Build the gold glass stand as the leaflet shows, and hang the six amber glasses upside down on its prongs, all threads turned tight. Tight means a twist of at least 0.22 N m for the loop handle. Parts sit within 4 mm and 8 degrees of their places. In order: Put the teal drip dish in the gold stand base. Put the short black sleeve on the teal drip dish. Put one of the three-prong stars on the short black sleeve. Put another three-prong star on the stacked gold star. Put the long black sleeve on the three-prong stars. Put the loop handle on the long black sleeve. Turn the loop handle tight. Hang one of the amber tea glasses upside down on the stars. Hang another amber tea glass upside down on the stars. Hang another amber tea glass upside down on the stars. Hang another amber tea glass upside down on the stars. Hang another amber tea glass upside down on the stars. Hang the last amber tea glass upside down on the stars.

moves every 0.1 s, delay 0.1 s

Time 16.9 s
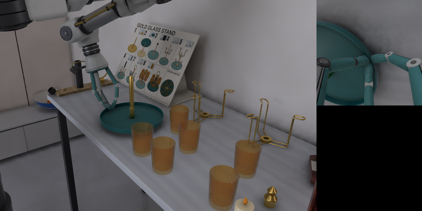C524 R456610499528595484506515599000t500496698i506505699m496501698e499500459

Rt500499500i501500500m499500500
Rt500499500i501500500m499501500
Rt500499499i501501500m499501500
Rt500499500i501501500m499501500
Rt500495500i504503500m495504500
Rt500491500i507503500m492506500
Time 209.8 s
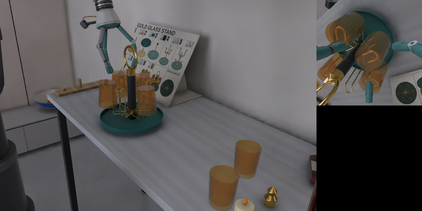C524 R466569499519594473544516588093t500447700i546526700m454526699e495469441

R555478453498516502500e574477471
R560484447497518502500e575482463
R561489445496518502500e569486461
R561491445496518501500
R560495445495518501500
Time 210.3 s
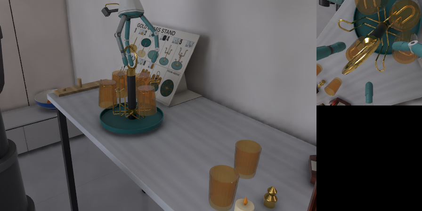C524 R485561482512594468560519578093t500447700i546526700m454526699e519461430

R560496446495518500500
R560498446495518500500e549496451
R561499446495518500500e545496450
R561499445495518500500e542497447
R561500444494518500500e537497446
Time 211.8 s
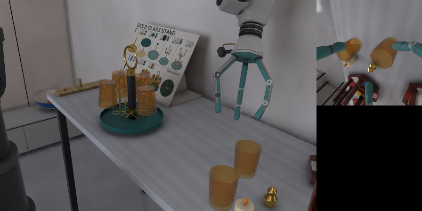C524 R553579419481584449595529513093t500447700i546526700m454526699e558466379

R512513488
R505505494
hold
hold
hold
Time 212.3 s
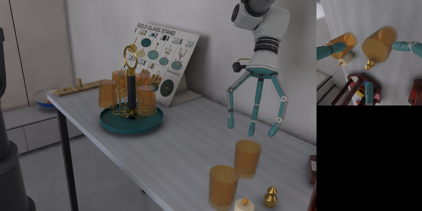C524 R559585413479583449596528506093t500447700i546526700m454526699e558470378

hold
R498507498499500500500
R498516497
R497525496
R497528496
R497526495
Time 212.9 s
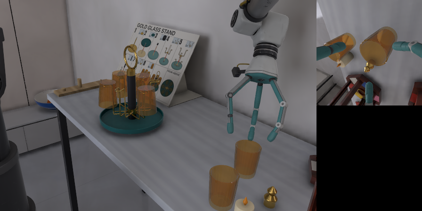C524 R559591413479583448596528505093t500447700i546526700m454526699e557474380

R497524495
R497521496
R498518496
R498512497
hold
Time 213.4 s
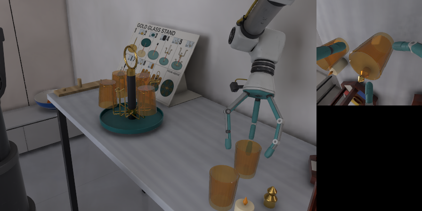C524 R558600411479582448596528505093t500447700i546526700m454526699e556478382

hold
hold
hold
Rt500505500i496498500m504498500
hold
Rt500505500i496498500m504498500
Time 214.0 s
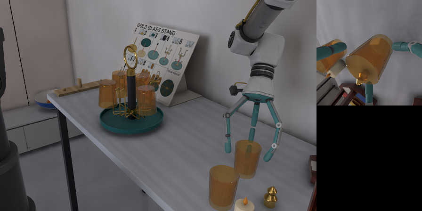C524 R558601411479583448596528505088t500450700i544525700m456525699e555479382

Rt500505500i496498500m504498500
Rt500505500i496498500m504497500
Rt500505500i496498500m504497500
Rt500505500i496497500m504498500
Rt500505500i496497500m504498500
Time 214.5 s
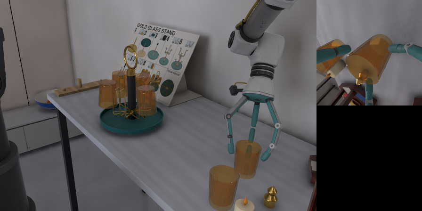C524 R558601411479583448596528505074t500457700i538522700m462522699e555479382

Rt500505500i496497500m504498500
Rt500505500i495498500m504498500
Rt500501500i499500500m504498500
Rt500499500m501500500
Rt500507498i492494498m508495498
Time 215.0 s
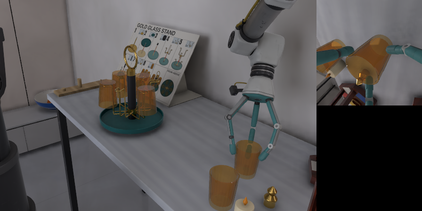C524 R558601411479583448596528505066t500462700i535521700m466519700e555479382

Rt500515497i483490496m515491496
Rt500519496i477487494m522487494
hold
Rt500516497
Ri479488495
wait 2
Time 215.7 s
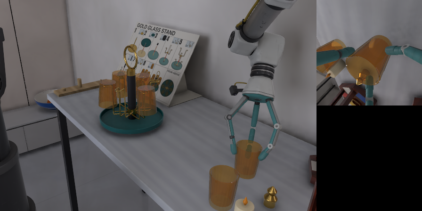C524 R558601411479583448596528505060t500465699i533519699m468519699e555479382

R499490500
R497481500501499501500
R492475501507495506500e509482484
R484475501513489513500i481490496m521485495e512481471
R477483502521483520500e513486462
R471492502527479525500e512496458
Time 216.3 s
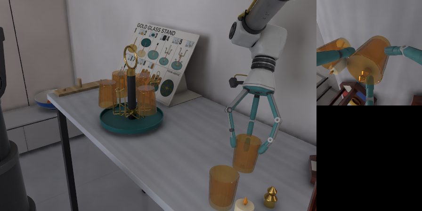C524 R556596412477584452594532511059t500465699i531518699m469520699e558475377

R468500503531477528500e509502458
R467504504533475528500e506507461
R467505504535475526500i480491495m521484494e505507464
R467505504537475524500
R468505503539476522500
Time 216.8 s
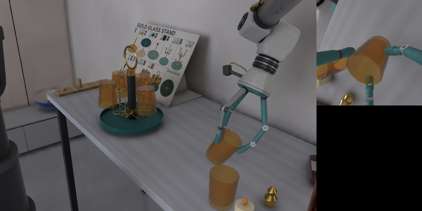C524 R543596415457587477568548556059t500465699i531519699m468519699e561474361

R468505504540476520500m520486495
R468506503542477518500
R467507504543478516500
R467508504545479513500i482490496m522486495
R466508504545481511500
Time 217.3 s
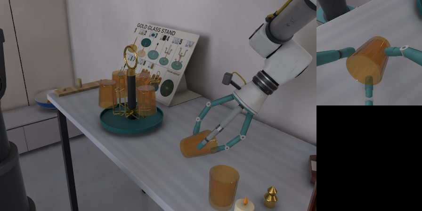C524 R529598419436577506533519593059t500465699i530519699m467518699e561478348

R468508504543483509500
R472507504539486508500i483490496m523485494
R478505504531489506500
R483503503522492504500
R489501501513495502500
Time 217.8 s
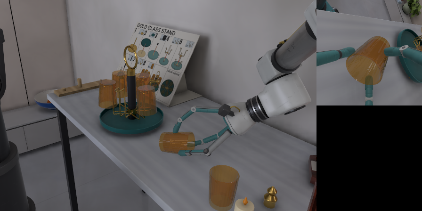C524 R517601422424558529511468594059t500465699i530519699m467518699e559487344

hold
hold
hold
R499498500
hold
R499502500501500501500
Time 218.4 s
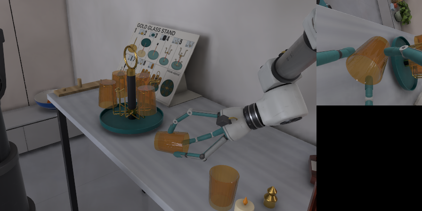C524 R514601423421553532508458590059t500465699i530519699m467518699e558490344

R498510499501501501500e495514502
R497516499e493519503
R497518498500501501500e492521502
R498514499
R498508499t499515497i484490496
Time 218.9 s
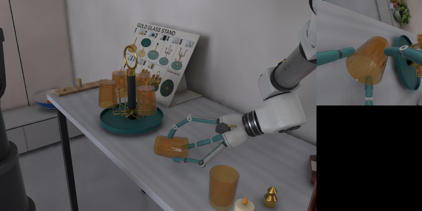C524 R514606423421552533509457590059t500465699i530519699m467518699e557494345

hold
hold
hold
Rt499512498i488493498m518489496
Rt500504499i496498499m506496499
Rt500499500i501500500m499500500
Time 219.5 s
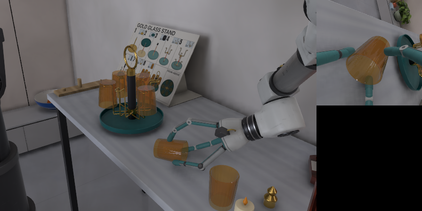C524 R514607423421551533509457590059t500465699i530518699m468519699e556497345

Rt500499500i501501500m499500500
Rt500499500i501501500m499501500
Rt500498500i502501500m498501500
Rt500494500i505503500m496503500
Rt500488500i510505500m491505500
Rt500486500i512506500m489506500
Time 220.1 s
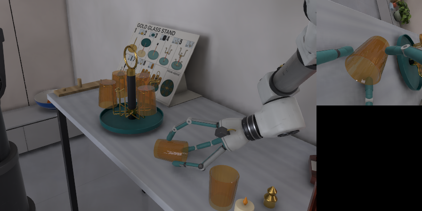C524 R514607423421551533510457590071t500458699i535521699m463522699e556497345

Rm493504500
hold
Ri502501500
Rt500500501
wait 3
R499497499
R500491499
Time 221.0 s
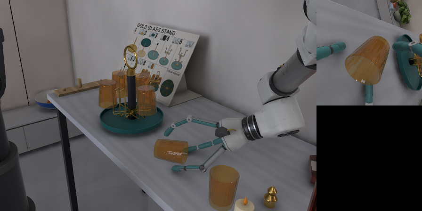C524 R514607423421551533510457590093t500446700i546527699m454526700e556497345

R501481499500500499500
R502466499500500497500
R501455498500499494500
R495455500499494483500
R488461502499489472500
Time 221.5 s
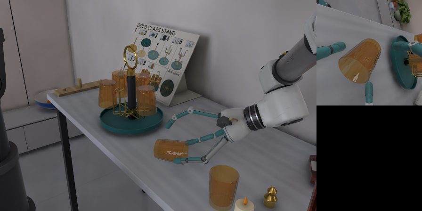C524 R515597423423555532507457590093t500446700i546527699m454526700e559486338

R482471506498486466500e507462487
R480477508499486464500
R479482510498485464500
R477486511496482462500
R476489512494480459500
